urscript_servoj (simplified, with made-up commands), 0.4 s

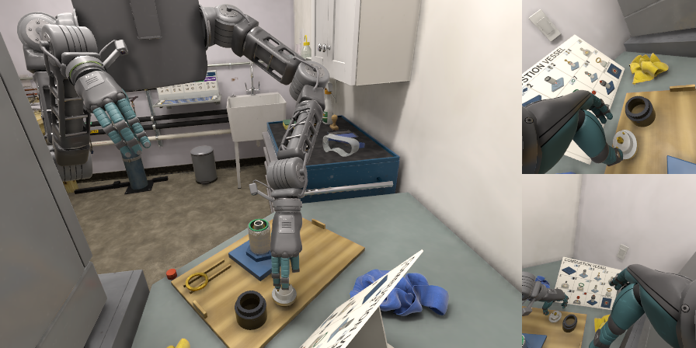R joints 15 7 -18 136 11 -100 31, 466 -90 433, 12 31 -94, 99 3 14, 96, tips 15 -12 123, 21 106 124, 4 106 125, -13 107 122. L joints 52 35 -85 77 43 -32 29, 583 131 103, 0 0 -100, -87 50 0, 57, tips 15 -11 124, 24 -83 126, 6 -83 125, -10 -40 66. Torso joints 599. Base. Camera 1035 -87 589, -84 34 -43, 41 91 -7
right: servoj([0.2699, 0.1227, -0.3190, 2.3719, 0.1930, -1.7371, 0.5430])
right: rq_move(0)
right: set_thumb([0.015, -0.012, 0.123])
right: set_index([0.021, 0.106, 0.124])
right: set_middle([0.004, 0.106, 0.125])
right: set_ring([-0.013, 0.107, 0.122])
left: servoj([0.9015, 0.6141, -1.4868, 1.3522, 0.7578, -0.5648, 0.5148])
left: rq_move(105)
left: set_thumb([0.015, -0.011, 0.124])
left: set_index([0.024, -0.083, 0.126])
left: set_middle([0.006, -0.083, 0.125])
left: set_ring([-0.010, -0.040, 0.066])
set_torso([0.599])
set_base([0.000, 0.000, 0.0000])

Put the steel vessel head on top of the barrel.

left: servoj([0.8862, 0.5997, -1.4879, 1.3210, 0.7483, -0.5423, 0.5114])
left: set_thumb([0.015, -0.011, 0.125])
left: set_index([0.024, -0.082, 0.126])
left: set_ring([-0.010, -0.040, 0.065])
set_base([0.000, 0.000, -0.0004])
